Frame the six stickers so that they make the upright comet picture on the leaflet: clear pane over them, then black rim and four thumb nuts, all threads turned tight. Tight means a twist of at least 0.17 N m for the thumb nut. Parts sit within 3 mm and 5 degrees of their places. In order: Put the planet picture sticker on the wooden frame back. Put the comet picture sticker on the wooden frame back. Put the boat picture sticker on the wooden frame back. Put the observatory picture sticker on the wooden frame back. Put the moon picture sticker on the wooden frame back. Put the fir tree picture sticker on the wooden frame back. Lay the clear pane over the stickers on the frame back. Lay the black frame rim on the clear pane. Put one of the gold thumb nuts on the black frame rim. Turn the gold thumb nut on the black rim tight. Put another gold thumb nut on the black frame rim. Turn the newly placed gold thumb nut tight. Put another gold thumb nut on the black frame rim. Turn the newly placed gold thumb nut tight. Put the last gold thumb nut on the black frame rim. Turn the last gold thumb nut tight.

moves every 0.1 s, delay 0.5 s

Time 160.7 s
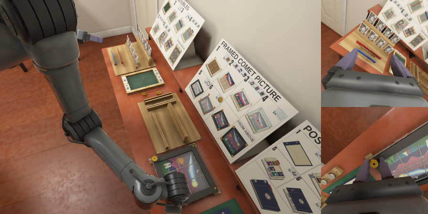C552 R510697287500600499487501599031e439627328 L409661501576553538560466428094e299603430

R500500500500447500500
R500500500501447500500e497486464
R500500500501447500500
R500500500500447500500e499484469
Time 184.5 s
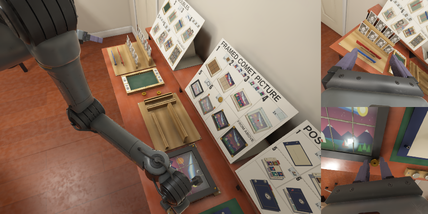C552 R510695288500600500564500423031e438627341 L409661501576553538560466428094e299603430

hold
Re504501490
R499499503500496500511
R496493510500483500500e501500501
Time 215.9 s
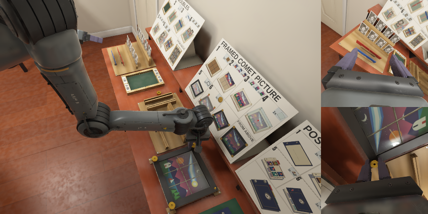C552 R536697348500600500401500512023e447627336 L409661501576553538560466428094e299603430

R500501501500550500500
R500501501500551500500
R500501501500551500500
R500501501500551500500
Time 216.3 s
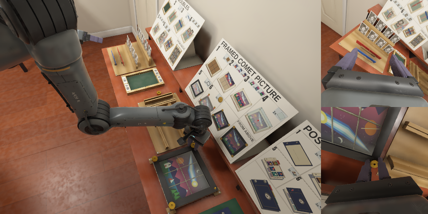C552 R535697348500600500437500578023e447627338 L409661501576553538560466428094e299603430

R500501500500551499500
R500501500500551499500
R500501500500547500500
R500501500501530500500
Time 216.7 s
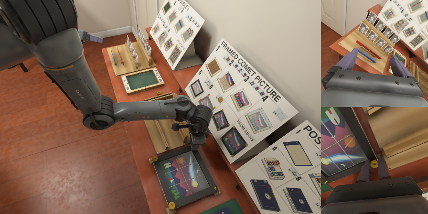C552 R535697348500600500500500600023e450627342 L409661501576553538560466428094e299603430

hold
hold
R500501500500507500490
R500501500500514500500
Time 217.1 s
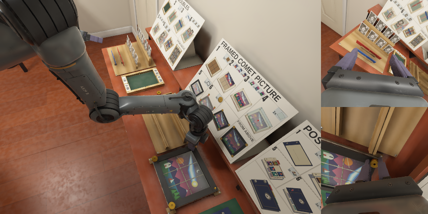C552 R535697348500600499569500572023e453626348 L409661501576553538560466428094e299603430

R500501500500517500500
R500501500500518500500
R500501500500519500500
R500501500500518500500
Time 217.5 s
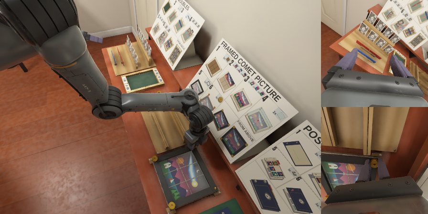C552 R535697348500600500581500558023e455625351 L409661501576553538560466428094e299603430

R500500500500500500500
hold
hold
hold
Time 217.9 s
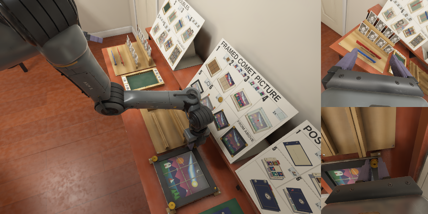C552 R536697348500600500593500536022e457624354 L409661501576553538560466428094e299603430

hold
R500500500500501500500
R500500500500510500500
R500500500500519500500
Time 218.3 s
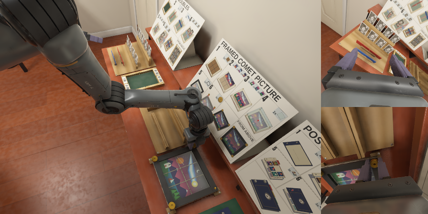C552 R536697348500600500595500533022e458624356 L409661501576553538560466428094e299603430

R500500500500523500500
R500500500500524500500
R500500500500524500500
R500500500500523500510
R500500500500515500508
hold
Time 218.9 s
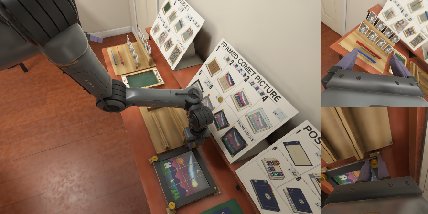C552 R536697348500600500599500515022e459623359 L409661501576553538560466428094e299603430

hold
hold
hold
R500499500500499500500
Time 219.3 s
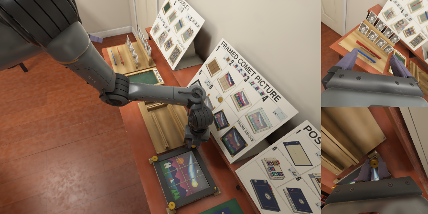C552 R536697348500600500598500483023e461621364 L409661501576553538560466428094e299603430

R500495500500494500500
R500489500500489500500
R501484500500483500500e498509469
R502481500500479499500e495514441
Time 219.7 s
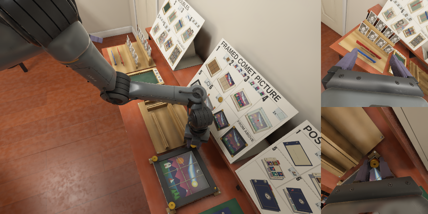C552 R536697348500600500598500480031e461621364 L409661501576553538560466428094e299603430

R498481502500475500511e494512431
R491483513500468501500e489506443
R487485526501463501500e481503464
R482491538501462501500e480502485
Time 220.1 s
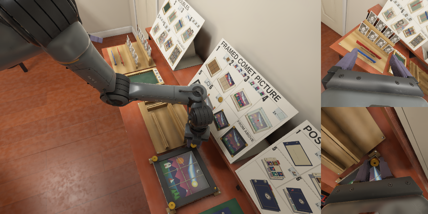C552 R536693349500600500600500492031e461623357 L409661501576553538560466428094e299603430

R479497545501461501500
R478499550501461500500
R478500551501461500500
R478500550500460500500
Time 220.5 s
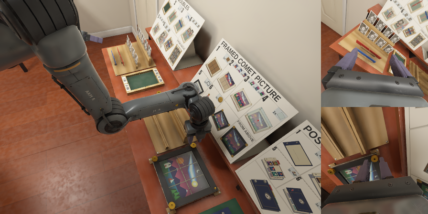C552 R534685352501600499594500535031e456626333 L409662501576553538560466428094e299603430

R478499550500460500500
R478499549501462500500
R478500549501463500500
R478500550501462500500
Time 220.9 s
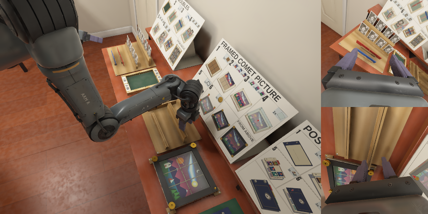C552 R525684372500600500557500582042e451627333 L409661501576553538560466428094e299603430

R478500550501461500500
R478500549500461500500
R479501547500461500500
R483505541501461501500
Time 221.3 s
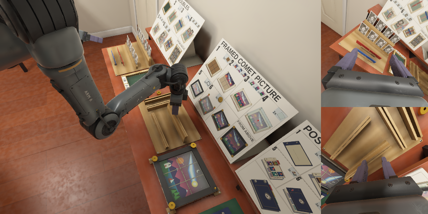C552 R514684394500600500501500600042e452627337 L409661501576553538560466428094e299603430

R486510532501462501500
R490517522500462500500
R493521515500462500500
R495522512501464500500
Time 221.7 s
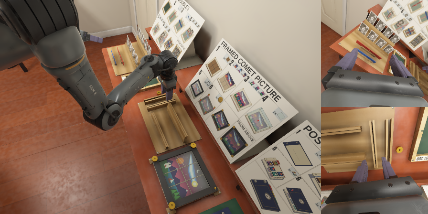C552 R505684416501600499443501582042e454626346 L409661501575553538560466428094e299603430

R496519510501468500500
R497514506500477500500
R498509504500486500500
R499504502501493500500
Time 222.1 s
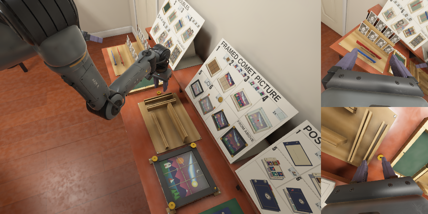C552 R499690429500600499407500536042e453625353 L409661501576553538560466428094e299603430

hold
hold
hold
hold
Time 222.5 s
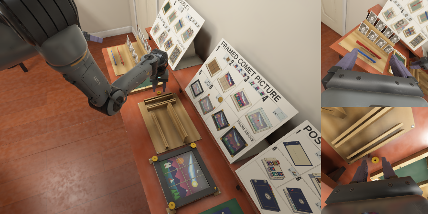C552 R497697433500600499400500494042e455624355 L409661501576553538560466428094e299603430

R500501500
R500507500
R500512500
R500512500
R500510500500500500475
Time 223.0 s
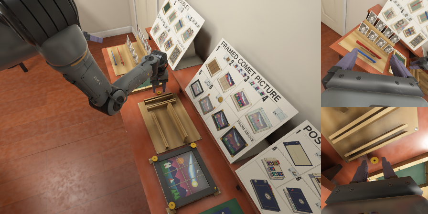C552 R497698433500600500400500490042e454624355 L409661501576553538560466428094e299603430

hold
hold
hold
hold
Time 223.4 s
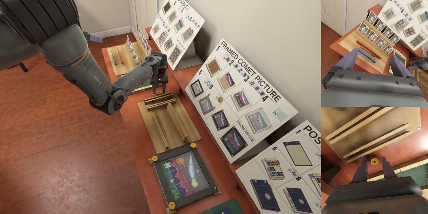C552 R497701433500600500400500490042e455624356 L409661501576553538560466428094e299603430

hold
hold
R500496500500498500493
R500490499500495500504
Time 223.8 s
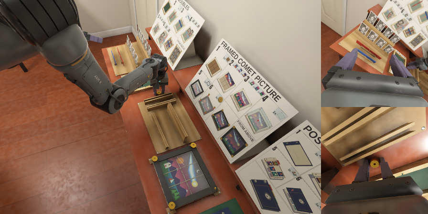C552 R497703433500600500400500490023e455624356 L409661501576553538560466428094e299603430

R502482496500491500500
R503476493499488500500
R505472489499486500500
R506472485500485501500
R509476477500485501500
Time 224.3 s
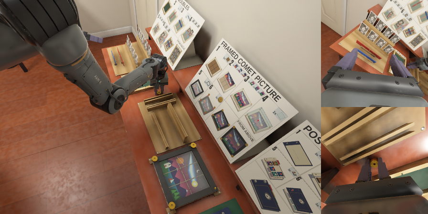C552 R497702433500600500401500488023e455624355 L409661501576553538560466428094e299603430

R511481471500485500500
R515489463500484500500
R517496456499484500500
R518499453499485500500
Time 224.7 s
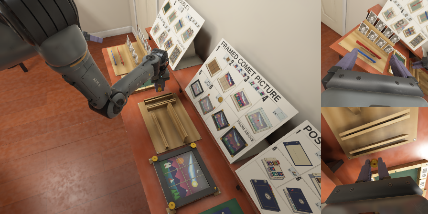C552 R498691429500600500405500469023e454625350 L409661501576553538560466428094e299603430

R519500452500485500500
R519500452500484500500
R518500452500484500500
R519500452499485500500
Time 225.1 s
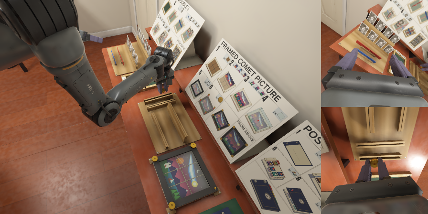C552 R503684418500600501414500450023e450626345 L409661501576553538560466428094e299603430

R519501452499485500500
R520500451500484499500
R520499450500484499500
R519500450499484500500e502500503
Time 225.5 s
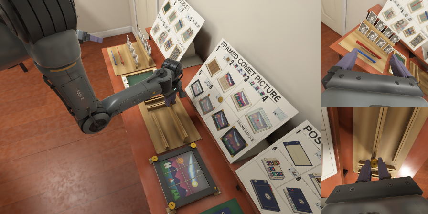C552 R513684394500600500431500428023e442627339 L409661501576553538560466428094e299603430

R519500451499484500500e507500503
R519500452500484500500e511500503
R519500452500484500500e516500502
R519500452499484500500
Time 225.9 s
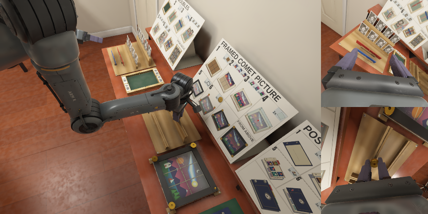C552 R520684374500600500447500415023e440627339 L409661501576553538560466428094e299603430

R519499451499484500500
R519499451500485500500
R519499452500485500500
R519499452500484500500
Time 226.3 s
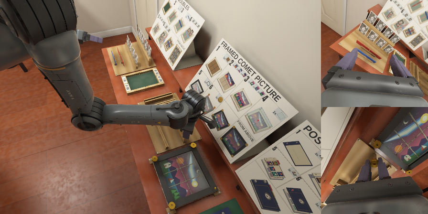C552 R530684350500600500473500404023e445627342 L409661501576553538560466428094e299603430

R519500453500484500500
R517502458499485499500e526493471
R513505466499485499500e522492466
R508509477500484500500e514492467
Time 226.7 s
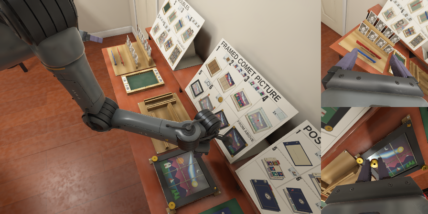C552 R538684328500600500497500400023e456626339 L409661501576553538560466428094e299603430

R505511486500484500500
R503513492500485500500
R503512494501487500500
R502508495501490500500e503493481
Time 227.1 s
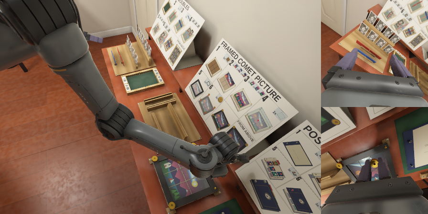C552 R546685309500600499521499402023e468623326 L409661501576553538560466428094e299603430

R501505497500494499500e501495485
R500503499500497500500e500498492
R500501500500499500500
hold
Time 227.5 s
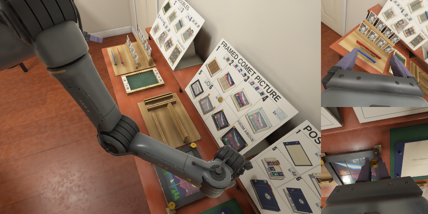C552 R548690303500600500544500410023e471620314 L409661501576553538560466428094e299603430

hold
R503501502
R506502503e506496495
R507503503e507495493
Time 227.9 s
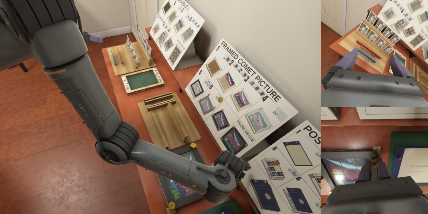C552 R549692302500600500551500414023e471619310 L409661501576553538560466428094e299603430

R505503501e506495494
R503503501e504496494
R502503501e503497494
Re502497495
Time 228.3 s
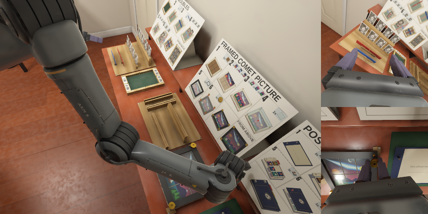C552 R550692302500600500551500414023e472618309 L409661501576553538560466428094e299603430

R500502500
R500502500e502497495
R500502500e503497493
R501502500e502497494
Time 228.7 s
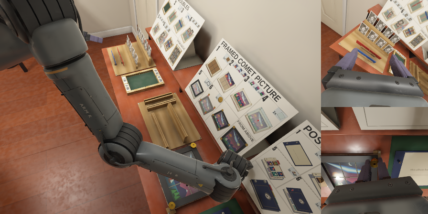C552 R552694303500600500551500414023e474616307 L409661501576553538560466428094e299603430

R500503500e502497496
Re501498497
hold
hold
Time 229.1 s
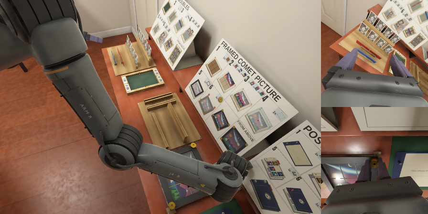C552 R552695303500600500551500414023e475615304 L409661501576553538560466428094e299603430

hold
R500502500
R500503500500504500500
R500502500500522500500
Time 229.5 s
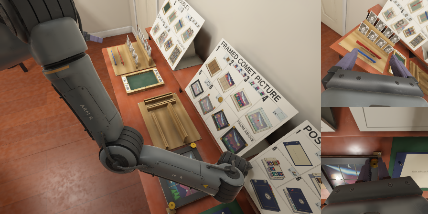C552 R552696303500600500551500414023e476614303 L409661501576553538560466428094e299603430

R500501501500541500500e492511519
R500501501500549500500
R500501501500551500500
R500501501500551500500e490511523
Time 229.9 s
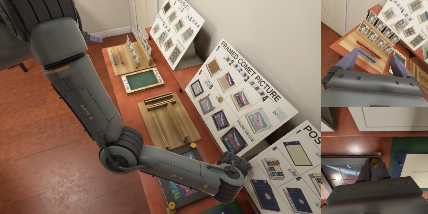C552 R552696303500600500549500413023e476614303 L409661501576553538560466428094e299603430

R500501501500551500500
R500501501500551500500
R500501500500551500500
R500501500500552499500
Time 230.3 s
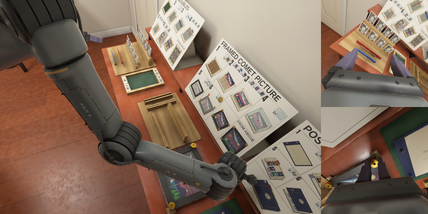C552 R552696303500600500482500402023e472619312 L409661501576553538560466428094e299603430

R500502501500552499500
R500502501501551500500
R500502501501551500500
R500502500500551500500
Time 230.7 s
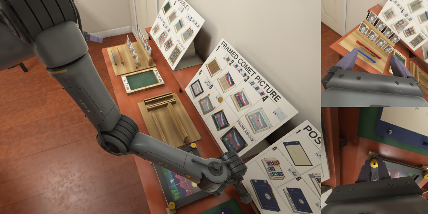C552 R552696303500600500418500442023e469622320 L409661501576553538560466428094e299603430

R500502500500551500500
R499502500500551500500
R499502501500551500500
R499502501500551500500
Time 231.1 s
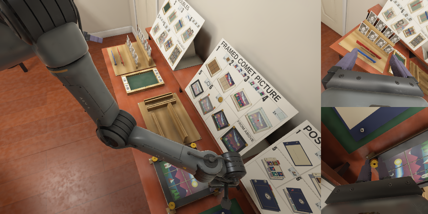C552 R552696303500600500401500517023e467623326 L409661501576553538560466428094e299603430

R499502501500551500500e508498512
R499502501500551500500
R499502501500551499500
R499502501500551499500
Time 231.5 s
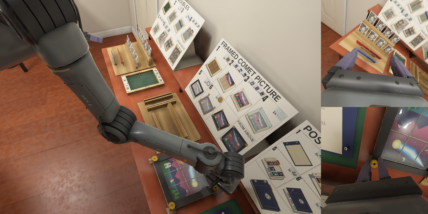C552 R552696303500600500441500581023e467624330 L409661501576553538560466428094e299603430

R500502501501551500500
R500502501501551500500
R500502501500551500500
R500502501500551500500
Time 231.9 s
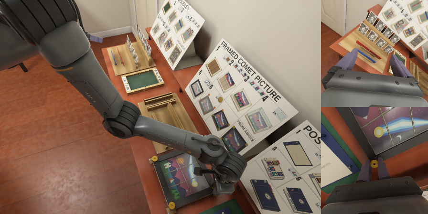C552 R552696303500600500515500599023e471623334 L409661501576553538560466428094e299603430

R499502501500548500510
R499502501500530500508
R499502501500511500500
R499502501501503500500
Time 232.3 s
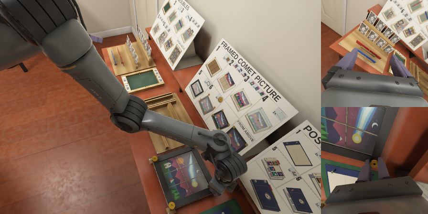C552 R552696303500600500574500567023e476621337 L409661501576553538560466428094e299603430

hold
hold
hold
R500500500
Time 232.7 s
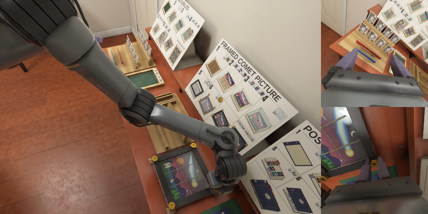C552 R552697303500600500598501518028e483618342 L409661501576553538560466428094e299603430

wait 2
R501499500500492500500
R501499500500482500500
R500500500500467499500
R499500500500453499500
R499500500500447500500
